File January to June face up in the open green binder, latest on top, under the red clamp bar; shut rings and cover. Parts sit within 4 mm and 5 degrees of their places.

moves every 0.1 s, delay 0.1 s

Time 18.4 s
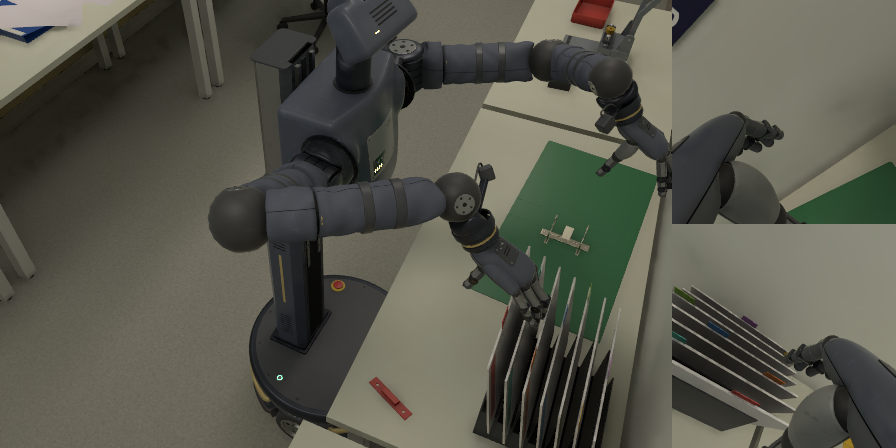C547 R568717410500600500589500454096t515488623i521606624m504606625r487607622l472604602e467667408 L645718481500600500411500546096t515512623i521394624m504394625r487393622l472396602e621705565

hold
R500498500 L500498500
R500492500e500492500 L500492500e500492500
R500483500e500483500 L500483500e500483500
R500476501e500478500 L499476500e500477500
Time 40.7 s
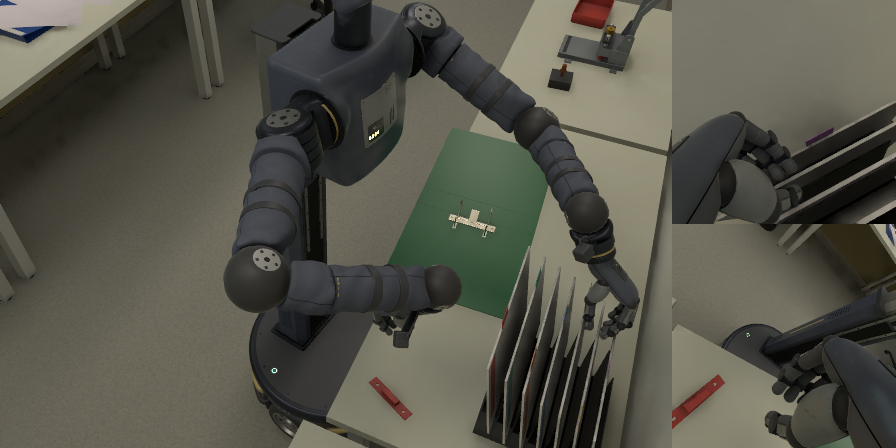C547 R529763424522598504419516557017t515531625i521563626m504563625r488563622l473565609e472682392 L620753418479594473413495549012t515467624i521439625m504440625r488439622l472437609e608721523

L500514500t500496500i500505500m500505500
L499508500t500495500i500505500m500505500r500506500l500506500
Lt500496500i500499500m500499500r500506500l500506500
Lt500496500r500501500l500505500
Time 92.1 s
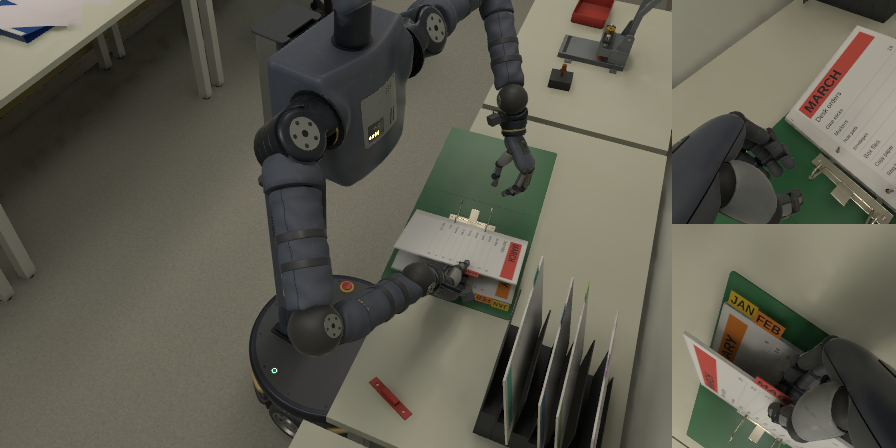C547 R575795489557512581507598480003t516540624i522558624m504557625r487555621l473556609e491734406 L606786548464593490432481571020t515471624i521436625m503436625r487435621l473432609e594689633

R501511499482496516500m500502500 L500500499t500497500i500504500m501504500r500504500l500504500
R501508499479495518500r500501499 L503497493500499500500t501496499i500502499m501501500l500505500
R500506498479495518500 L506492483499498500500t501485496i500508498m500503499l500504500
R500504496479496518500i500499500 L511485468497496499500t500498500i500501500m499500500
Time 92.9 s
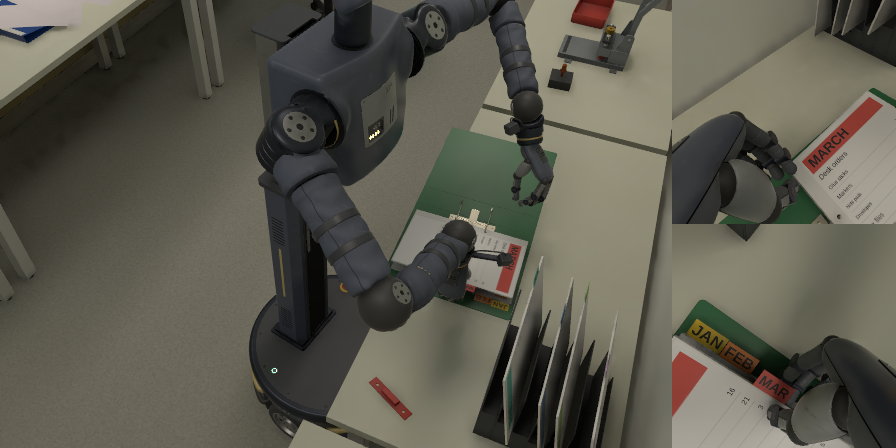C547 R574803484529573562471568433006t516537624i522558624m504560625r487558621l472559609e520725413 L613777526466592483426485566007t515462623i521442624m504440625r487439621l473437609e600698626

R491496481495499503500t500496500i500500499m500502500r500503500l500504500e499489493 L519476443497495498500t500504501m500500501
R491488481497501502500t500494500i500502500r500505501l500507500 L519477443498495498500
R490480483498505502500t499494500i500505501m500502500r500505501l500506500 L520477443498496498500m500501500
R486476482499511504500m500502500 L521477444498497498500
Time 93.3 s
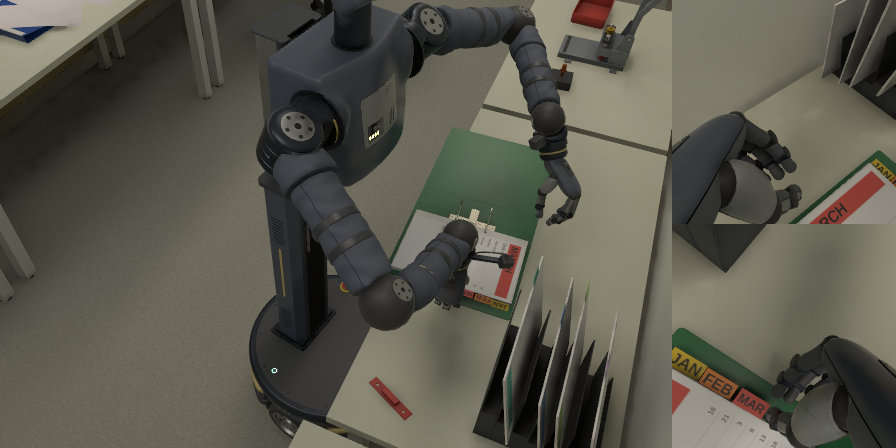C547 R570800476525579556467562428011t516533624i521558624m504561625r487561621l473563609e521720410 L621767501469592477421489560012t515467624i521440625m504439626r487439621l473437609e612709610

R481475478500518506500i500503501r500502500 L522477444498497498500
R477477474501523508500 L521478443499497497500e519505445
R474479471500526509500 L520479443500498497500e516500443
R474480471500527510500 L519480442500499497500e512498441
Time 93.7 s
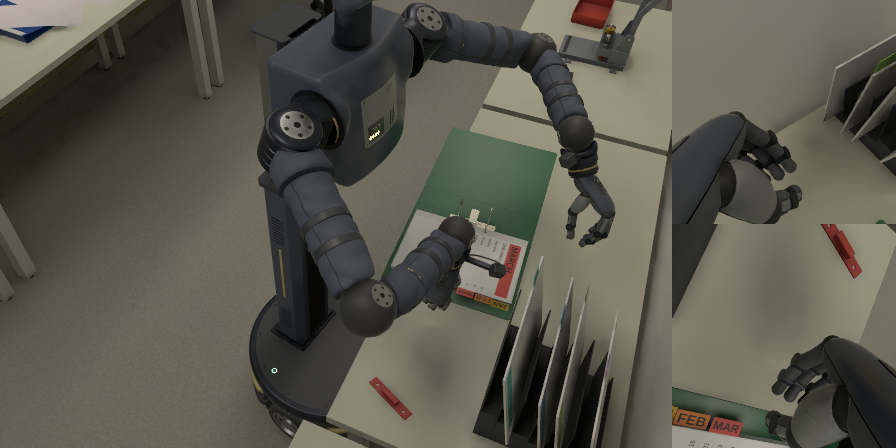C547 R562790466532582548443557441016t515531624i521562625m504563625r487563621l473565609e512715403 L630757476473593474419492558012t515467624i521440625m504440625r487439621l473437609e620714588

R474481472500527511500 L516482441500498497500e507498439
R476481472500527511500 L511485439e503495437
R477480471500527510500 L505488438500498498500
R477480471500527510500 L497492437500497498500
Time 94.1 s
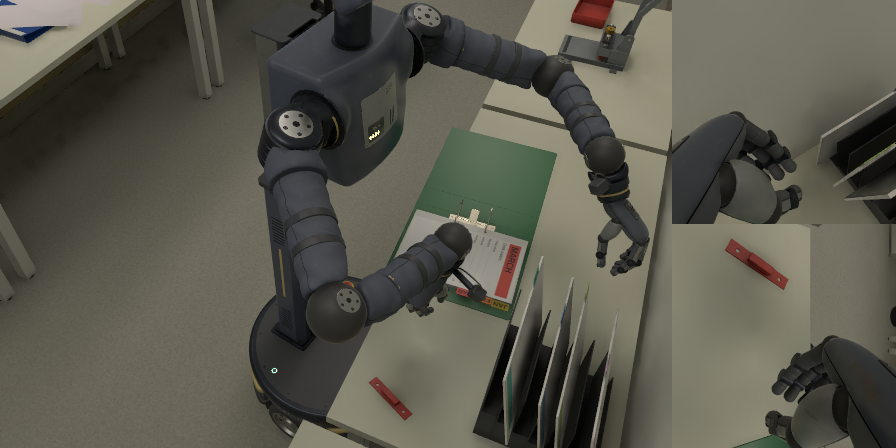C547 R551781453536587534417546470016t515531624i521562625m504563625r487563621l473565609e500709397 L636750451476593474417494556012t515467624i521440625m504440625r487439621l473437609e624713561

R478480471500528510500 L490495438500496499500
R480481471500527510500 L484499441500496499500
R480481472500527510500 L480502447500496499500e478495447
R480481473500527510500 L482504462500497499500e482495461
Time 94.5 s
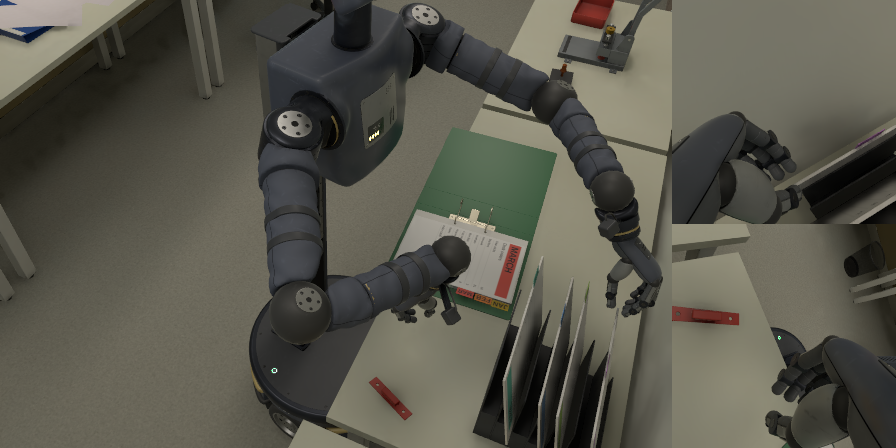C547 R542774441534592521406535502016t515531624i521562625m504563625r487563621l473565609e486703393 L632748427478594474415494552012t515467624i521440625m504440625r487439621l473437609e618711534

R480482474500527510500 L487504477500498500500e487497476
R481483476500526509500 L494503490
R482484478500524509500 L498501497499499500500
R486489483500518507500
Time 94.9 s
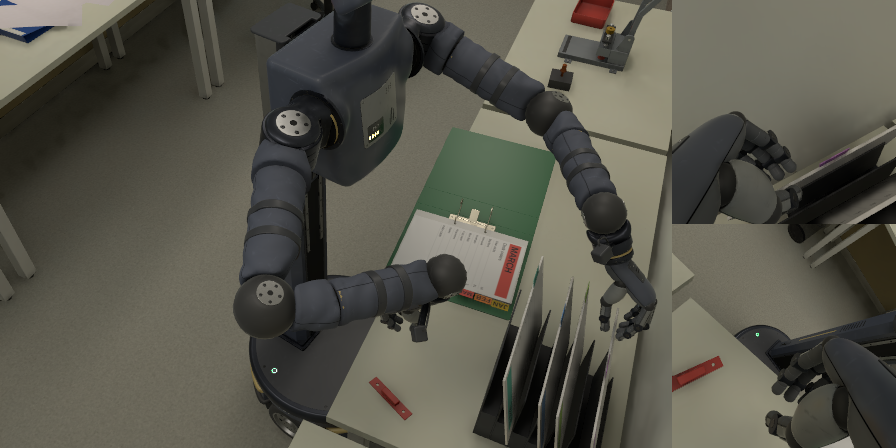C547 R532765428526596508412520544016t515531624i521562625m504563625r487563621l473565609e473698393 L626749415478594474413494550012t515467624i521440625m504440625r487439621l473437609e612709522

R491493489499512504500
R496497495499506502500
hold
hold
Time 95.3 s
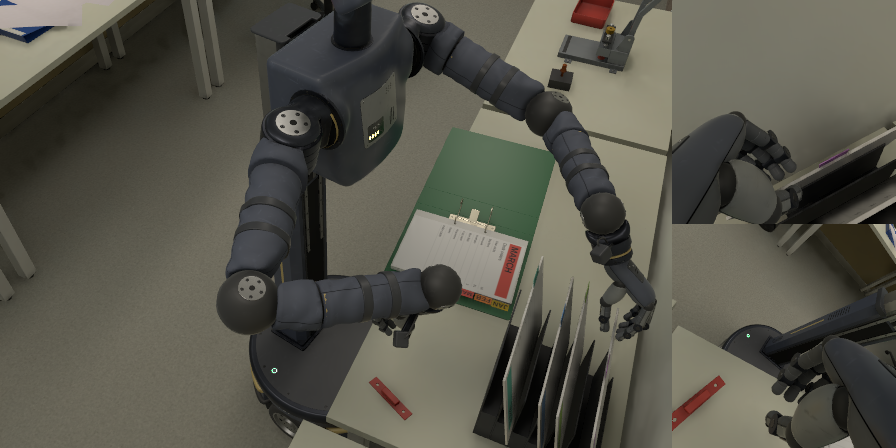C547 R529763424521598503419515557016t515531624i521562625m504563625r487563621l473565609e467696393 L626749415479594473413495549012t515467624i521440625m504440625r487439621l473437609e611709522

hold
L501505500
L502511499
L502519498
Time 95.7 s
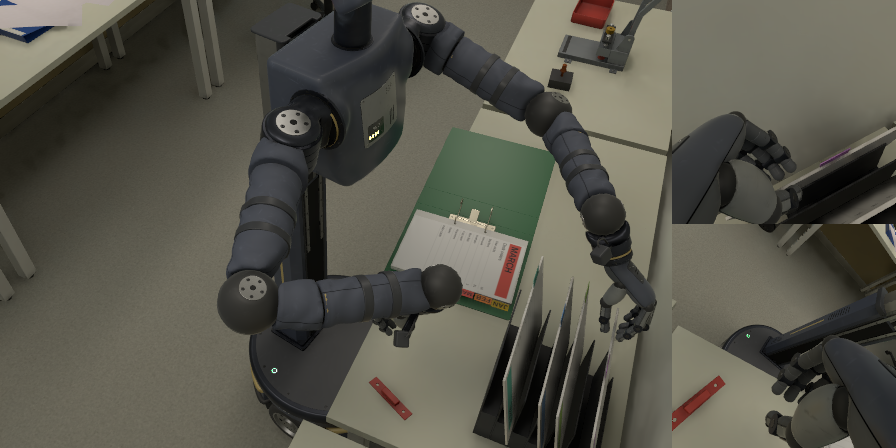C547 R529763424521598503419515557016t515531624i521562625m504563625r487563621l473565609e468696393 L627751415479594473413495549012t515467624i521440625m504440625r487439621l473437609e611710522

L503524498
L502524498
R500499500 L502520499t500497500i500503500m500504500r500504500l500504500
L500513500500500500500t500496500i500504500m500505500l500505500
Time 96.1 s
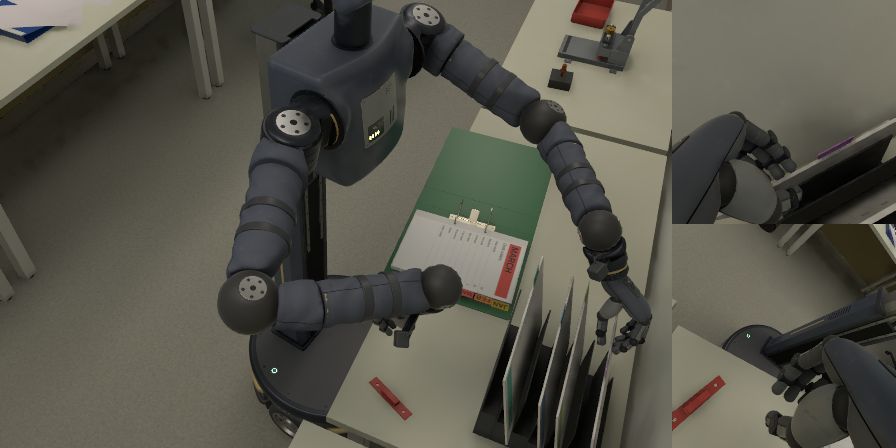C547 R529763424521598504419515557016t515531624i521562625m504563625r487563621l473565609e468696393 L628760414479594473413494549012t515467624i521440625m504440625r487439621l473437609e609714521

L499508500i500504500m500503500r500505500l500505500
Lt500496500i500499500m500500499r500499500l500505500
Lt500497500r500499500l500505500
L498502501t500497500l500504500
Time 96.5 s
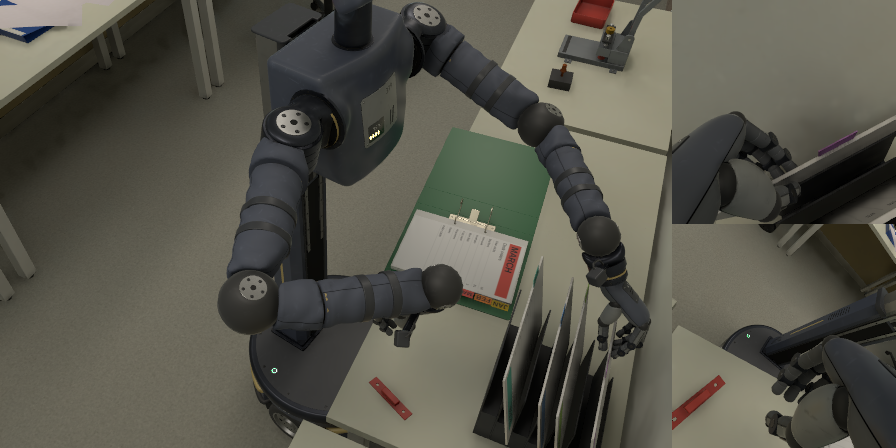C547 R529763424521598504419515557016t515531624i521562625m504563625r487563621l473565609e468696393 L628763414479594473413495549007t515462624i521441626m504441626r487442622l472444609e608715521

Lt500496500
Ll501500500
Li500501500l500498500
Lt501491496i500507498m500503499r500502499
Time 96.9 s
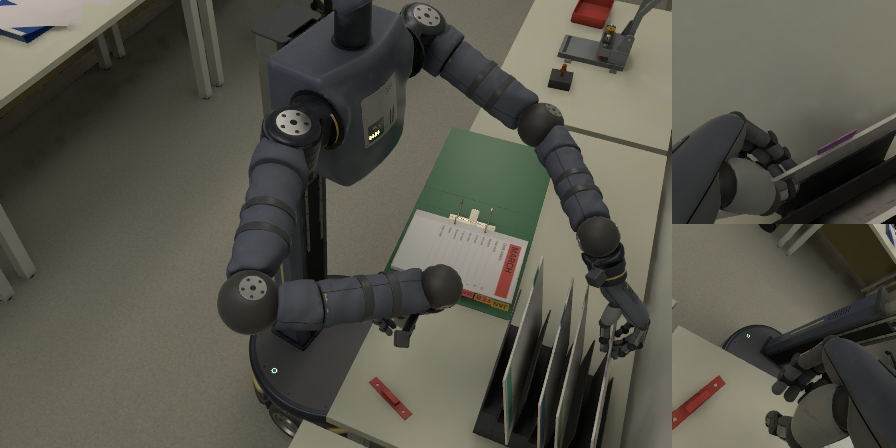C547 R529763424521598504419515557016t515531624i521562625m504563625r487563621l473565609e468696393 L628763414479594473413495549004t515459624i521440626m504440625r487441622l473445609e608716521

Lt503478489i499514495m501507497r500503499
Lt504468481i499520491m501511495r501505498l500501499
Lt504470482
Lt504470483l500502499
L498496501500501500500l500501500
L497492502499502498500i497518492
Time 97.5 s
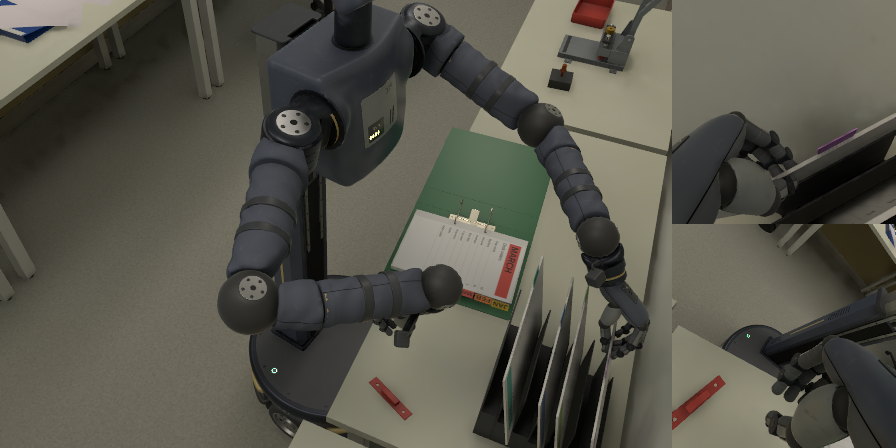C547 R529763424521598504419515557016t515531624i521562625m504563625r487563621l473565609e467696393 L628764414479594473413495549000t516456623i523442625m504441625r488442621l473445609e608716521

L497484507498504496500
L498475513497507493500e516492521
L502469523496507492500
L506469533496506492500
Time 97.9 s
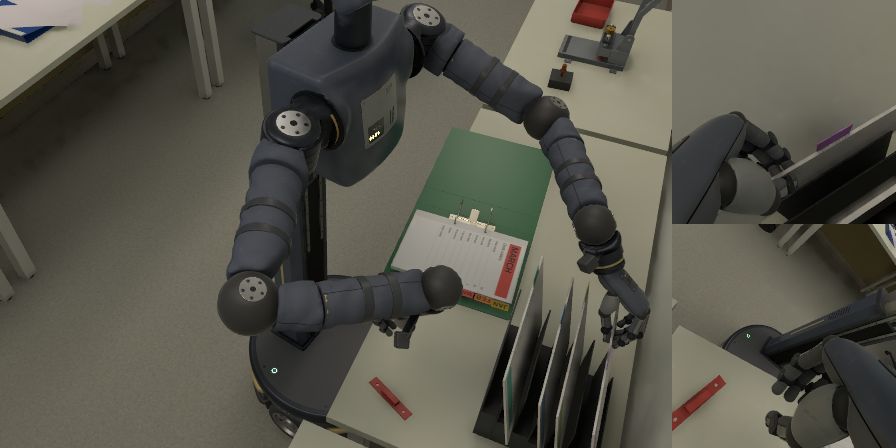C547 R529763424521598504419515557016t515531624i521562625m504563625r487563621l473565609e467696393 L628757418485595471417504556000t516455623i520441625m504442624r488444620l473445609e612715526

L512473543496503493500
L516478550496501495500i500520491r500501500
L519485555498500497500e516494557
L521488557499500498500e512492557
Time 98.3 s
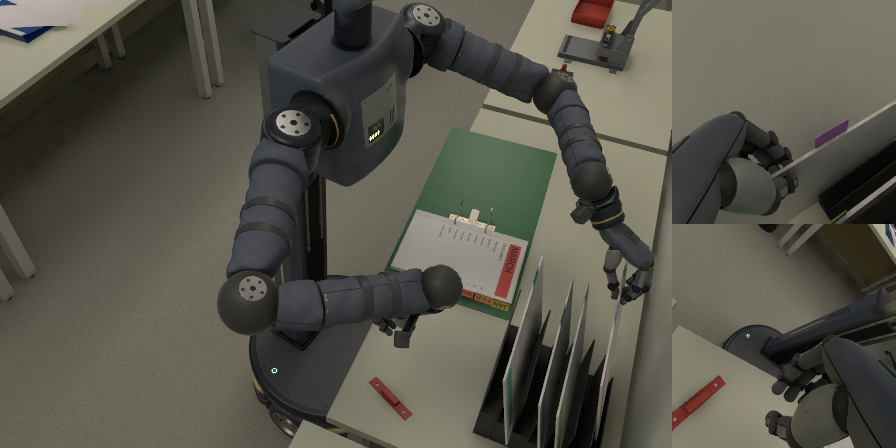C547 R529763424521598504419515557016t515531624i521562625m504563625r487563621l473565609e467696393 L634746437493594466420515558000t518455623i523441625m504443624r488445620l473445609e621713545

R502499503500501500500 L523491557e507493558
R505496508500502501500 L523494557t500471483i494520491m500507497r500502499e503492557
R512492516500503503500e519497498 L524495557500500501500e499490556
R518487525500505505500 L525495558e495489555
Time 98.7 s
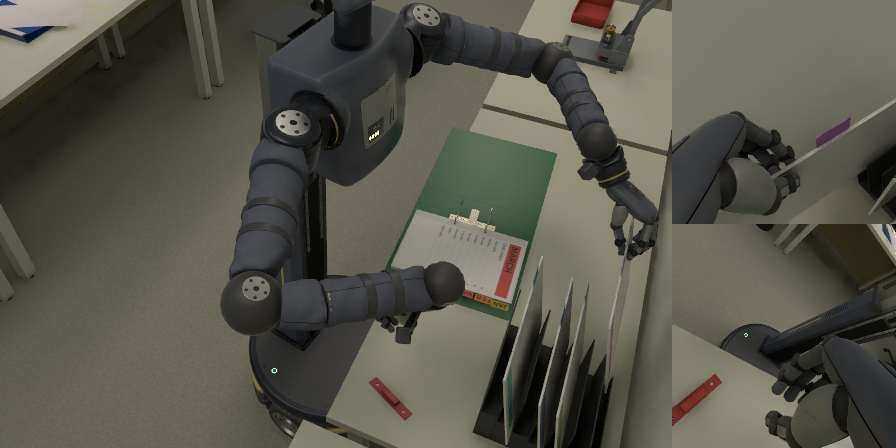C547 R530762426520598503420514558016t515531624i521562625m504563625r487563621l473565609e469697393 L644743461495594466420516557000t519455623i524441625m504443624r488445620l473445609e625710570

R525482533500507506500 L523494557500501500500e491488554
R530479540500509508500 L519493555501502500500t500472484i498522490e489486549
R533477544500510508500 L510489549502506498500
R534476545500511508500 L499484541503511496500
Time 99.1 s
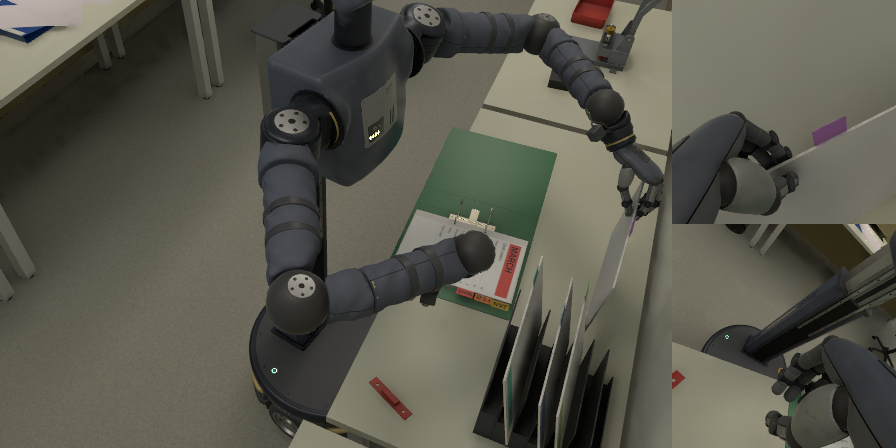C547 R542754441510599501426506567016t515531624i521562625m504563625r487563621l473565609e485696392 L653741485495594467421516559000t518454622i523441626m504443624r488445620l473445609e621705593

R534475544501513508500 L487478532505516494500t499474485r500503499
R534475543501514509500 L476475524506520492500
R533475543500514509500 L469478519506522492500
R534476543500514508500e544488520 L466483515505523492500
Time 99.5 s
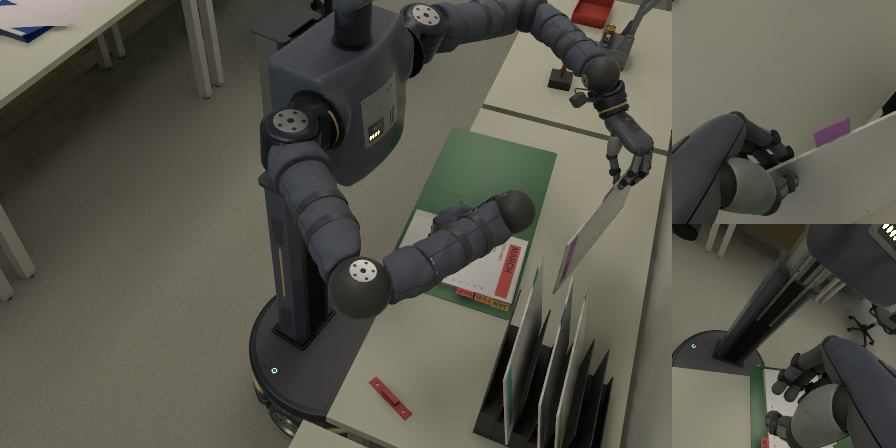C547 R556743460497600501440497580016t515531624i521562625m504563625r487563621l473565609e508694397 L647732498497597475440519578000t518454622i525441625m504443624r488444620l473445609e616698607

R534477544501514508500 L463492512503524495500
R534478544501514508500 L459501508500524500500t498474485i495522490r501504498l501501500
R533479544501513508500 L455509505498523507500
R533479545501513508500 L451514502496521513500
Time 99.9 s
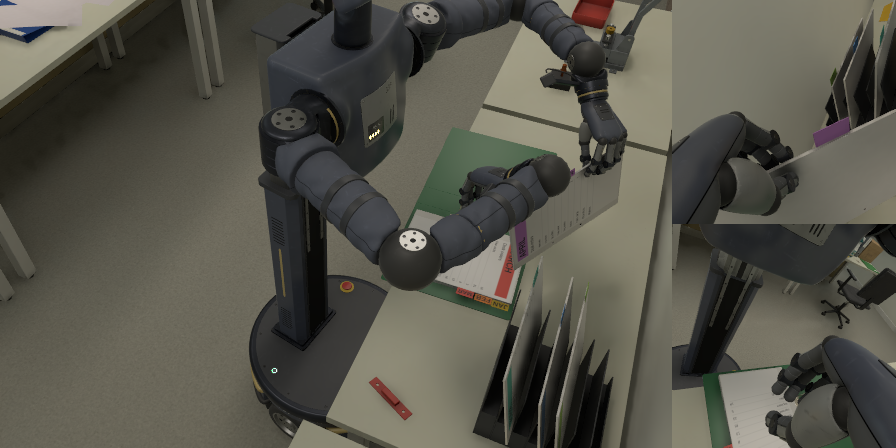C547 R570733479485599504458490590016t515531624i521562625m504563625r487563621l473565609e528689407 L630730503494597479471519594000t517454622i523441625m504443624r488445620l473445609e612695614

R530481542501511507500 L453515500495519516500
R526484536500509506500 L458515500496516515500
R519489526500507504500 L468511499497512512500
R512493517501505503500 L478508498497508509500t499475487l499500500
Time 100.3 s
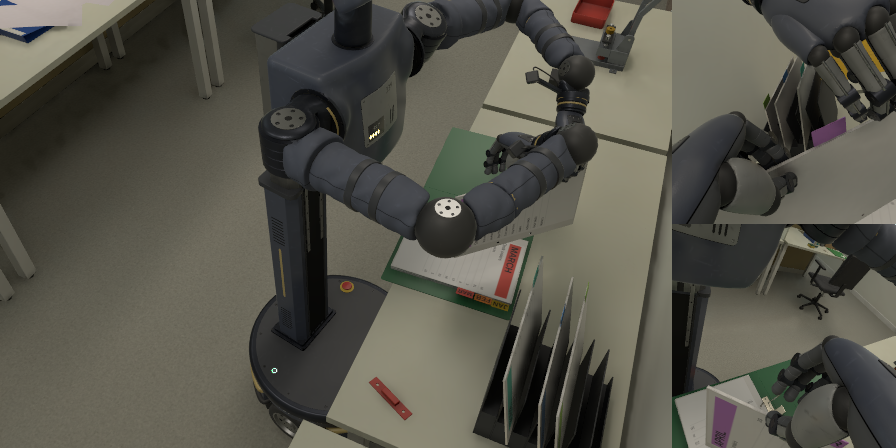C547 R583726496475596507473486595016t515531624i521562625m504563625r487563621l473565609e542686420 L610736504469593478492521598000t517454622i521440626m504443624r488445620l474446609e610697616

R506496508501503501500 L489504498498505505500
L495501499
L499499500500500501500
R499500500500500500500
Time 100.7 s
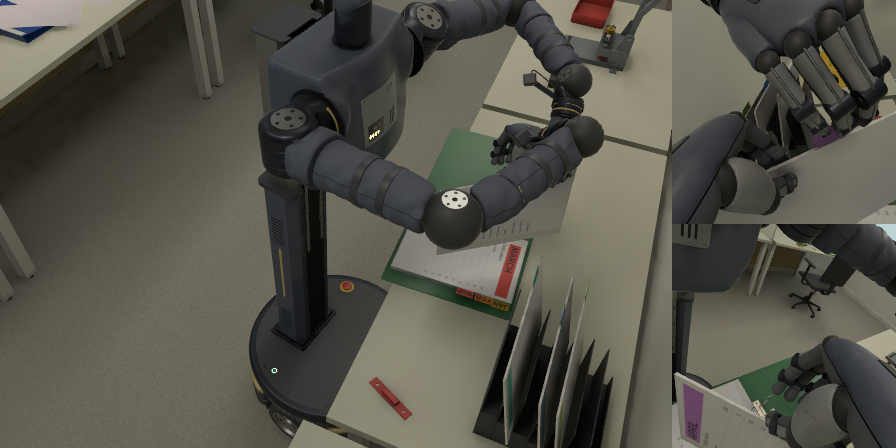C547 R585724499473596509477485596016t515531624i521562625m504563625r487563621l473565609e545685424 L606738503462590478497523597000t516454622i521441626m504443624r488445620l473446609e610699615

hold
R500503500
R500509498501501499500
R500516497502502497500
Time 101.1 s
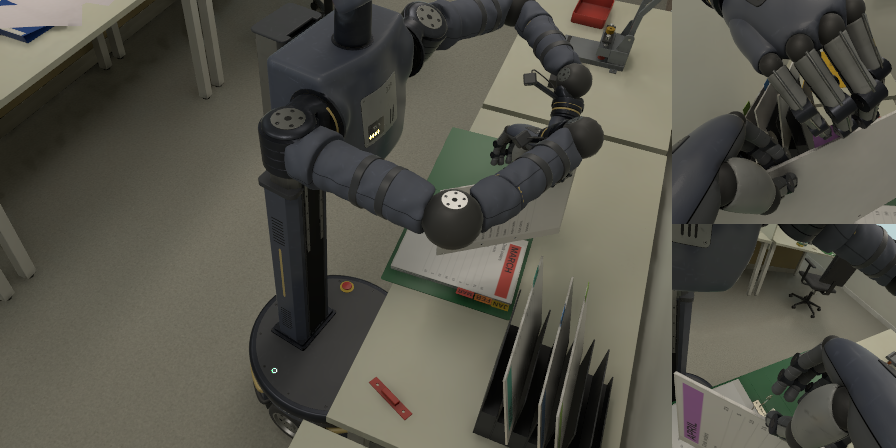C547 R585725499473596509477485596016t515531624i521562625m504563625r487563621l473565609e545685424 L606737504462590478496523597000t516454622i521441626m504443624r488445620l473446609e610699615

R500521496503502496500
R500523497503501497500
R501521499l500499500
R501517500t500504500i500496500m500496500r500496500l500495500 L500500500500500501500
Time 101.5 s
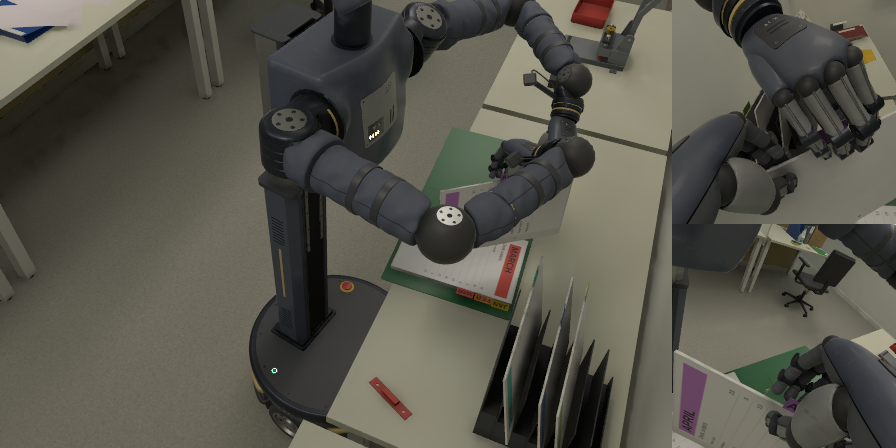C547 R585734498478597513479482596016t515531624i521562625m504563625r487563621l473565609e543691421 L606737503462590478496522597000t516454622i521441626m504443624r488445620l473446609e610699615

R501512500 Lt498475486m501507497r500504498l500499500
R500507500t500504500i500495500m500496500r500496500l500495500
Rt500503500i500495500m500496500r500495500l500495500 L499499500
Rt500503500i500495500m500496500l500495500
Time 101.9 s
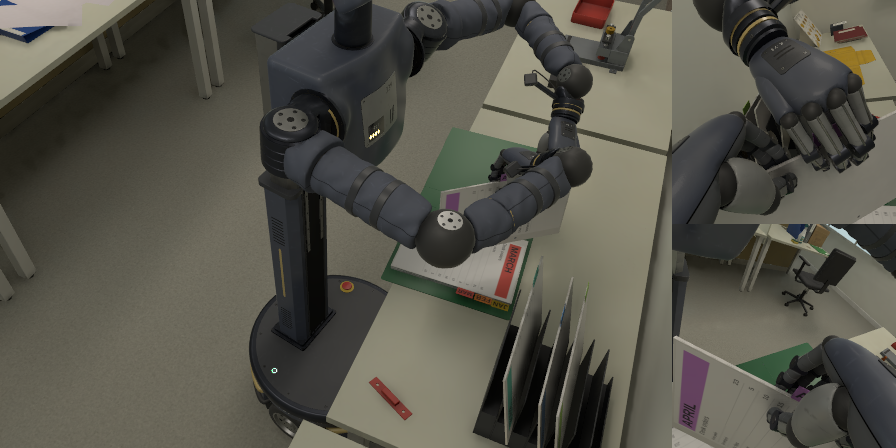C547 R586739498478597513479482596008t515535624i521558625m504559625r487559621l473560609e543694422 L606738503462590478496522597000t516454622i521441626m504443624r488446619l473445609e610699615

Rt500503500i500495500m500496500r500495500l500495500
Rt500504500i499497500m500495500r500495500l500496500
Rt500500501i499500499m500495500
Rt500506498i499495498m500499499r500495500l500496500 Lt498476487i499523489l500501500
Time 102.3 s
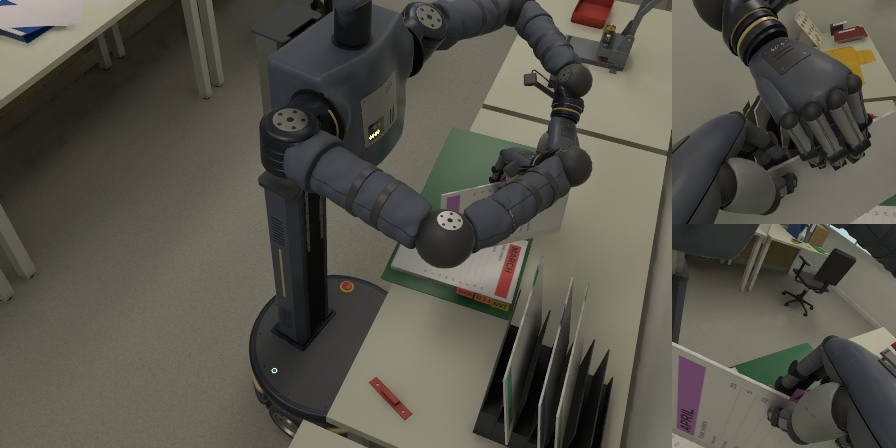C547 R586739498478597513479482596002t515537625i521554626m504554625r487553622l472554609e543694422 L606738503462590478496522597000t516454622i521440626m505443624r488446619l473445609e610699615

Rt502520491i499488495m500497497r501497499l501498499
Rt504533483i499482492m500494495r501495498l501498499
Rt505535481i499480491m500492496r502494497l501497499
Rl501498499 L499499500500501500500t498488495i499512496m500503499r500502499
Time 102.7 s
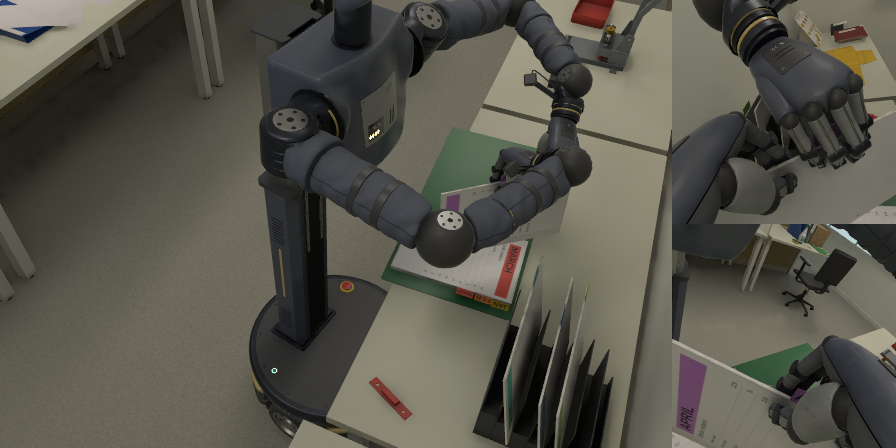C547 R586738498478597513479482596000t515540623i519553625m504553624r487552622l472553609e543694422 L606738503462590478496522597000t516454622i521440626m505443624r488446619l473446609e610699615

Ri500479490r501494497 Lt501500500i499500500m500501500r500501500
Rm501492496l501497499 L499498501t500501500i500498500m500499500r500499500l500498500
Rt504533482l501498499 L500495501t500502500i500497500m500497500r500497500l500496500
L502489501t500503500i501497500m500496500r500496500l500495500
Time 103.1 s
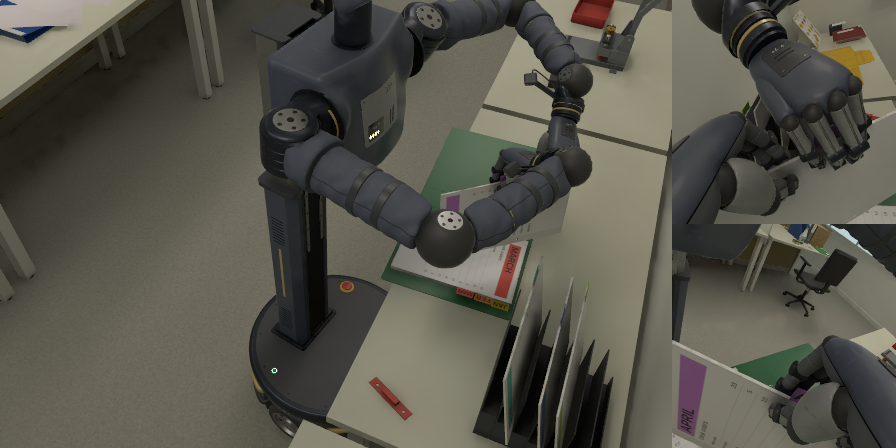C547 R586739498478597513478482596000t515540623i521553625m504553624r487552622l472553609e543694422 L606737503462590478497522597002t516456623i521438626m504441625r488445620l473445609e611699615

L505482502500499500500t499510500i500495499m500493499r500494500l499490500
R499499500500500500500 L508477504t499512501i500495499m500493500r500492501l500492500
R497499500499498500500 L510476507501499500500t499510501i500497499m500496500r500490502l500493500
R492499499497493499500 L511480511502497500500t500506501i500501500m500500501r500492502
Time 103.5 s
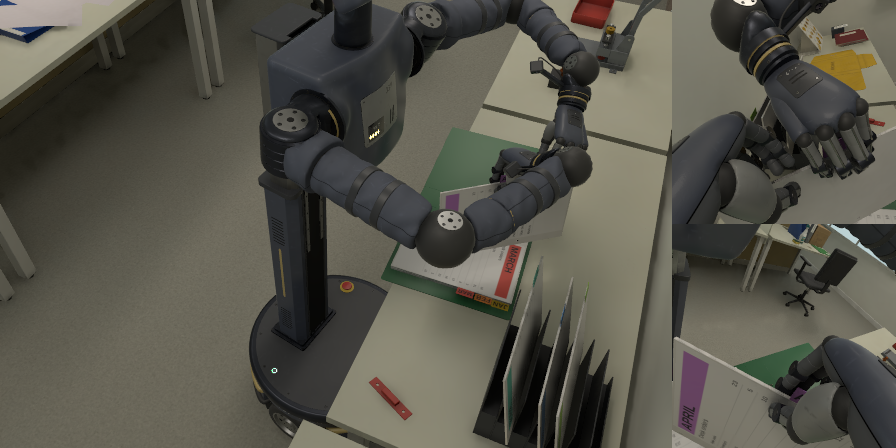C547 R586739498478597513478482596000t516540623i521553626m504552624r487551621l473552608e543694422 L608729505462590478496522597018t515466623i521432625m504434625r487436620l472435609e610697616

R487499499495487498500 L510487515503496501500t500504501i500503500m500502500r500499501
R481498499492482497500 L509493518503496501500r500503500
R478499498490478495500 L508496520503495501500i500502500
R477500497489476494500 L507499521503495501500
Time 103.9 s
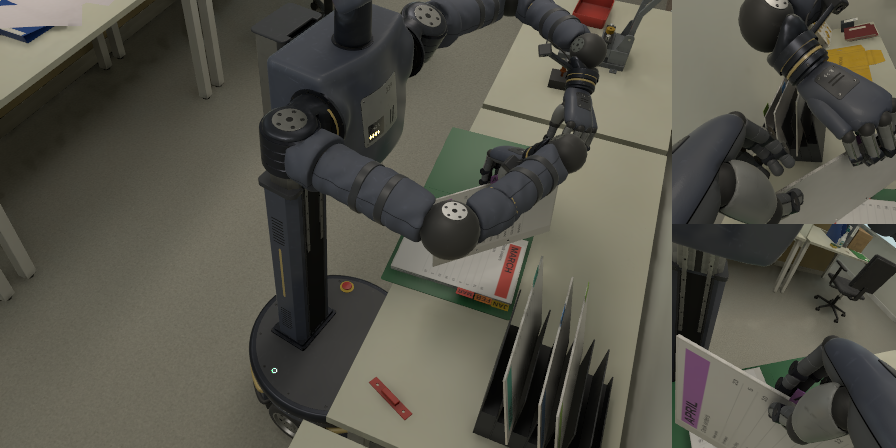C547 R579739497480598499458492590000t516540623i521553626m504552624r487550621l473551608e545691424 L613724511462590479490518598021t515471624i521435625m504435625r487434622l473433609e608694619

R477501498489476493500 L506502521503495501500
R479501497489475493500 L505507522504494500500
R482501497490475492500 L502513523504493500500
R486500497491475491500 L498520525505492501500
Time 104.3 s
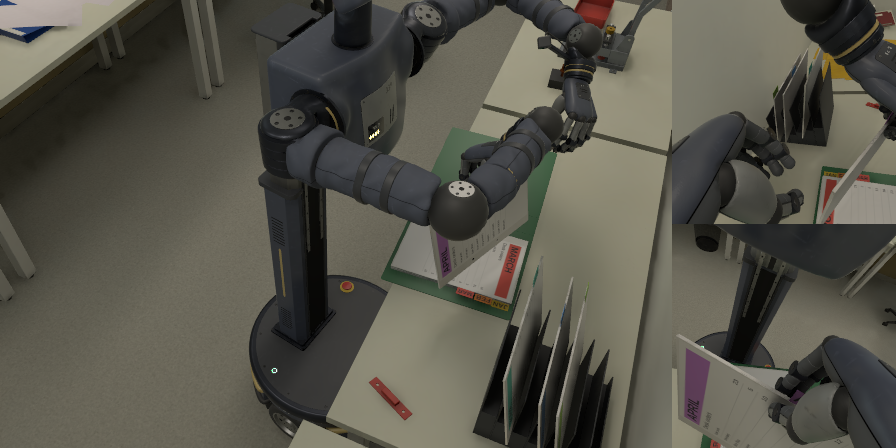C547 R572739495492598480431509572000t516540623i521553626m504552624r487550621l473551608e548684428 L615725519463591480483514598021t515471625i521435625m504435625r487435622l473433609e602691626

R489499497492475491500 L495527526505491502500
R493498496493475491500 L494532527506490502500e478489517
R496497495495475491500 L493534527506490501500e478490515
R500496494496474491500 L493534527506490501500e479491513
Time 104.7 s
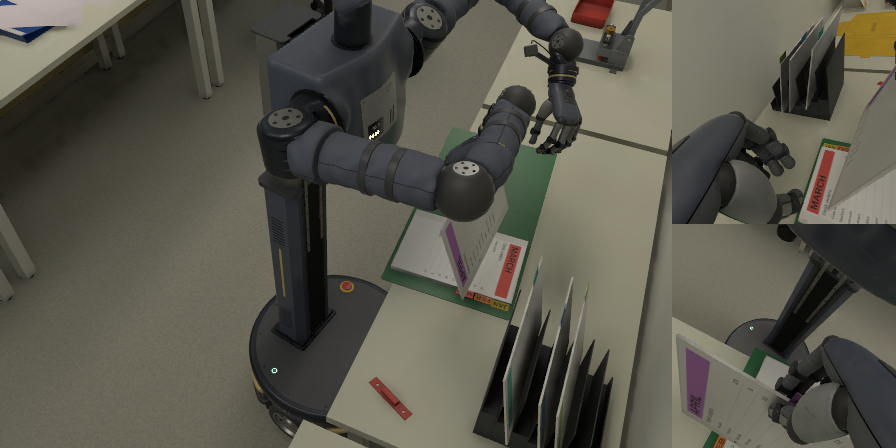C547 R568739493517594469411528536000t516540624i521553625m504552624r487550621l473551608e550678432 L614738532463591483468505595021t515471625i521435625m504435625r487435622l473433609e593686634

R504495493498474490500t502533482m500494497r501496498 L493534527506490501500
R508494494499474490500 L493534527506490501500
R511494493501474490500 L493534527506490501500
R513495492503475490500 L493534525506491501500
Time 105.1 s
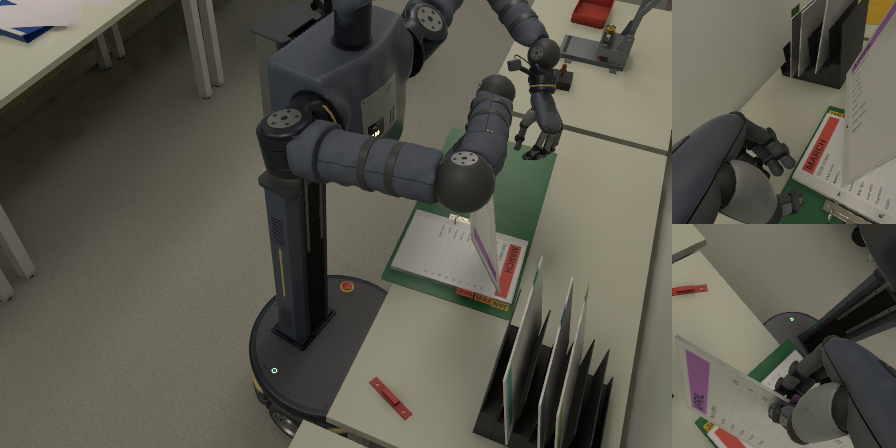C547 R571737490541589478409542499000t515539624i521553625m504552624r488551621l473551608e549674433 L611753544464592485454497589021t515471625i521435625m504435625r487435622l473433609e584681638

R515496492505475489500 L493534521506491501500
R516498492507475489500 L494533515506491501500
R516501493508476489500 L494532507505492501500
R515505493510477488500 L495532499504493501500
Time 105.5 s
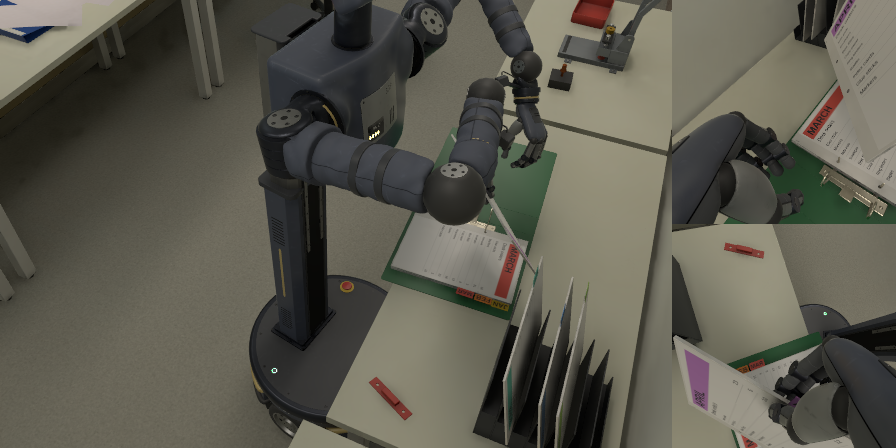C547 R578736488558581504423557471000t515539624i521552625m504552624r488551621l473551608e545673426 L608768552464593488443488581021t515471625i521435625m504435625r487435622l473433609e583678639

R513509493511478487500 L496532493504493501500
R510514494513479486500 L496530490504494501500
R507519495514480485500 L496526490504494500500
R502525496514482484500 L497520492503495500500
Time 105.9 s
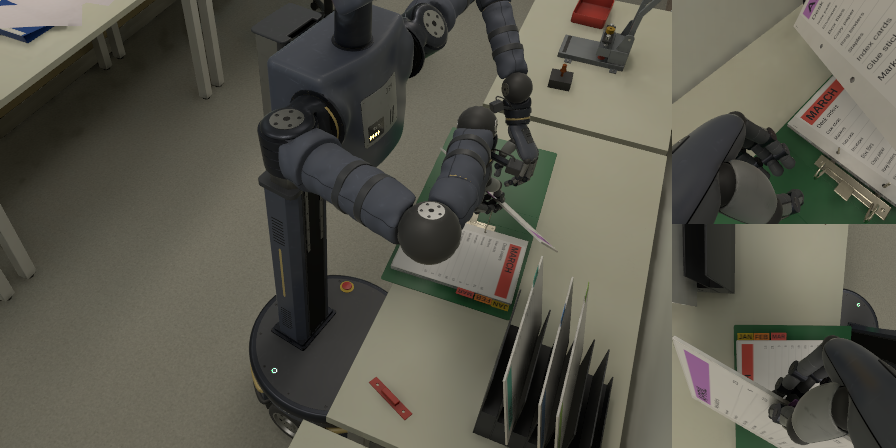C547 R584740487566565536447575461000t515539624i521552625m504552624r488551621l473551608e534681413 L607781549464593490436483575021t515471625i521435625m504435625r487435622l473433609e590685635

R497532497514483483500i498481491 L498513495
R492538498514483482500e452543475 L499507498501499500500
R488544500515484481500e449546482
R485548501514486482500i497483492
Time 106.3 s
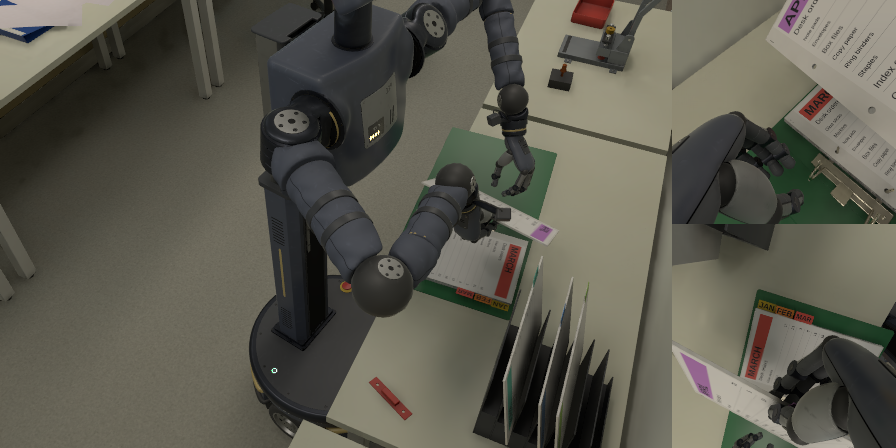C547 R583753487567538564478592468000t515538624i523551625m504552624r488552621l473551608e517698401 L606786547464593490433481572021t515471625i521435625m504435625r487435622l473433609e594689633

R484552502512488483500
R486550502510490485500
R488544502508493489500
R492533502505496493500
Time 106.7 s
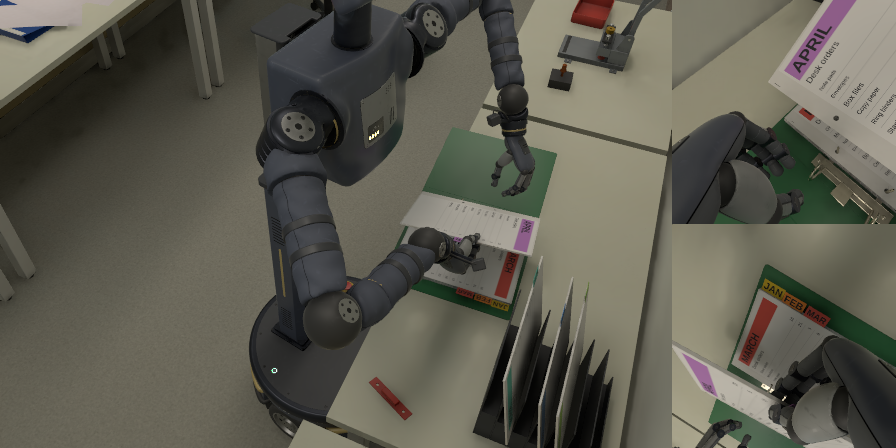C547 R577773488560511579506598482000t515539624i521552625m503552624r488551621l473551608e498717399 L606786547464593491433481572021t515471625i521435625m504435625r487435622l473433609e594689633

R496521501e495512504
R499510500e501504502
hold
hold
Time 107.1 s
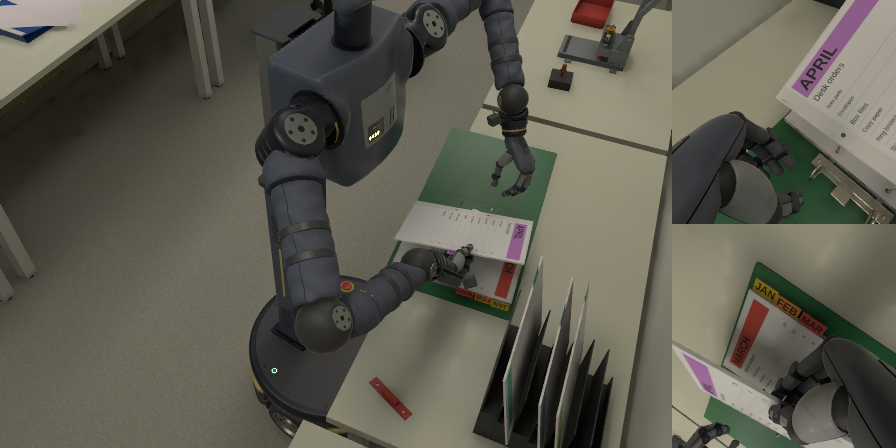C547 R575781489559507581510598484000t515539624i520552625m503552624r488551621l473551608e495723401 L606786547464593491433481572021t515471625i521435625m504435625r487435622l473433609e594690633

R500500500501500500500 L499500500
hold
hold
R499503501501501502500
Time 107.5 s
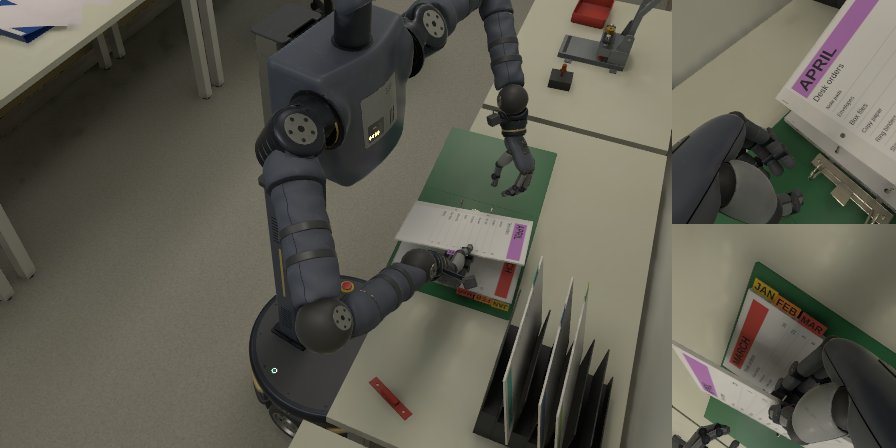C547 R575781489559506581510598485000t515539624i520552625m503552624r488551621l473551608e495723401 L606786547464593491433481572021t515471625i521435625m504435625r487435622l473433609e594690633

R499507503502502503500
R499512504503504504500
R498514504502504505500
R498514502502503504500
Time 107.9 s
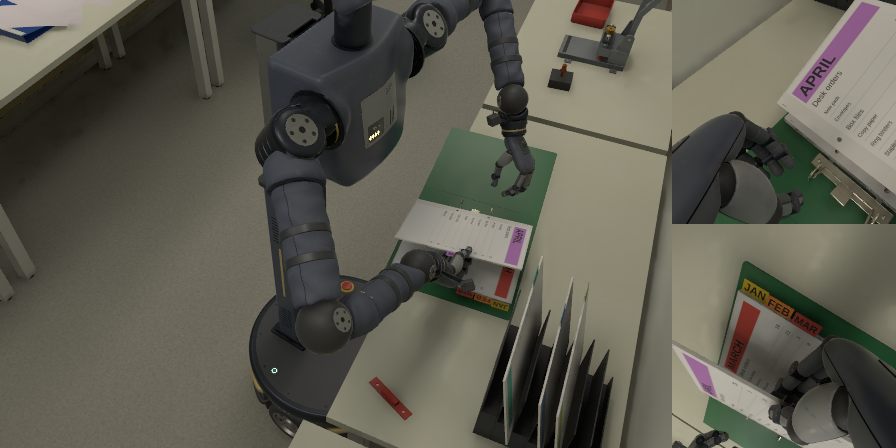C547 R575785490561508579505599487000t515539624i520552625m503552624r488551621l473551608e495726402 L606786547464593491433481572021t515471625i521435625m504435625r487435622l473433609e594690633

R499513501
R500512500501500501500
R500511500
R500508500
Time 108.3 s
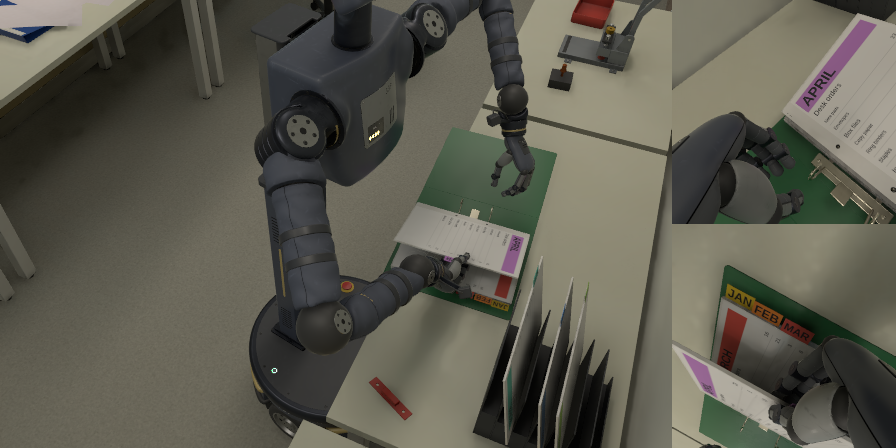C547 R575790490562509578501599488000t515539624i520552625m503552624r488551621l473551608e495729404 L606786547464593491433481572021t515471625i521435625m504435625r487435622l473433609e594690633

R499506501
R500503500i499482491m501495497
hold
hold
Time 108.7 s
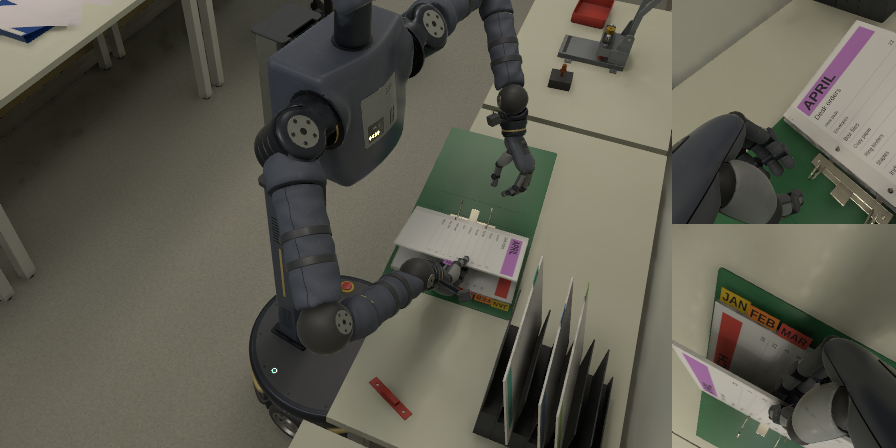C547 R575793490562509578502599488000t515539624i520552625m504552624r488551621l473551608e495730405 L606786547464593491433481572021t515471625i521435625m504435625r487435622l473433609e594690633

hold
R500502499499500500500t501519492i500491496m500497499r500498499
R500504498498500501500t500499500i500499500m499500500r500499500
R501507498494498505500t500498500i500501500m500501500r500502500l500502500
R501510497489496509500t500498500i499503500m500503500r500503500l500503500
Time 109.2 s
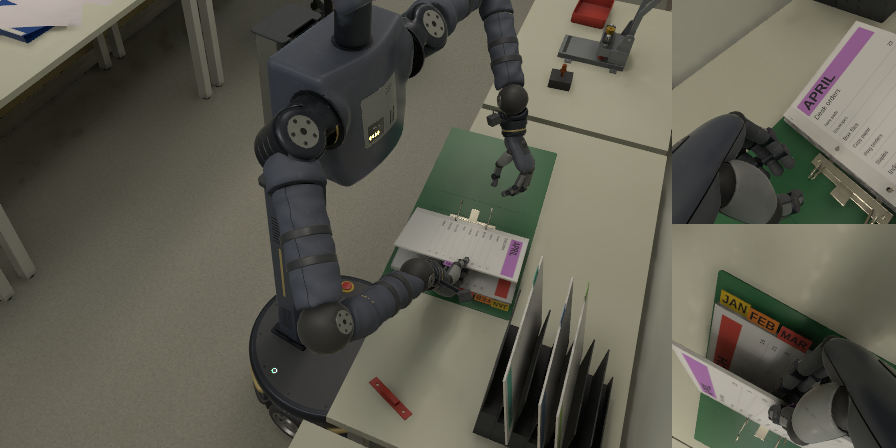C547 R575794490562510578501599486000t515537624i521552625m504553624r487552621l473551608e495730405 L606786547464593491433481572021t515471625i521435625m504435625r487435622l473433609e594690633

R502510498483494513500t500498500i500504500m500504500r500504500l500505500
R501509498480493515500t500496500i500506500m500506500r500507500l499507500 L501499499t500496500i500503500m500503500r500504500l500504500
R501506498478492516500t500497500i501506500m500505501r500506500 L502496493t500495499i500502500m500501500
R500505497478492516500l499505501e549475515 L503492484t501484495i500507498m500503499
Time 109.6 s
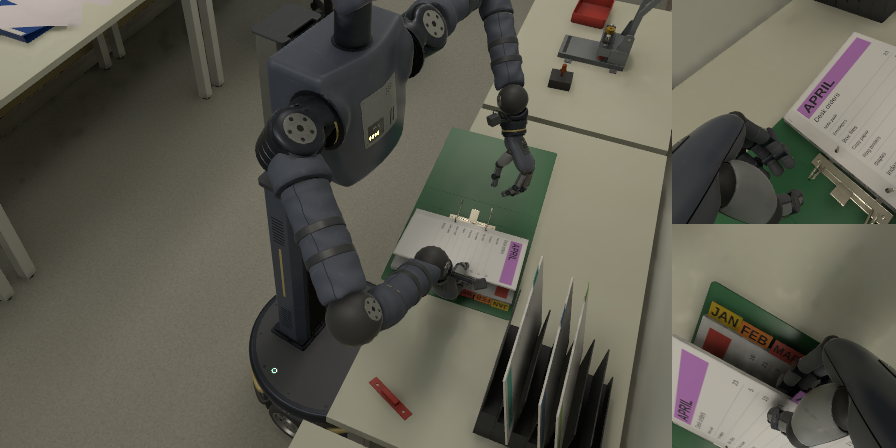C547 R575798489554533577489594468006t515535624i520556625m504556624r487555622l473555608e509724406 L606786547464593491433481572021t515471625i521436625m504435625r487435622l473433609e594690633

R499503495479492516500i500502500l500505501 L505486470500499501500t500497499i500501500m499500500
R498502492481494515500l500505501 L507481458500499502500t501490497i500505498m500503499
R496501488486496511500i500499500l501503500 L507477449500499502500t499507503i500499501m500502501
R494500485490497507500 L507475446500499501500t500500501i500501500m500501500
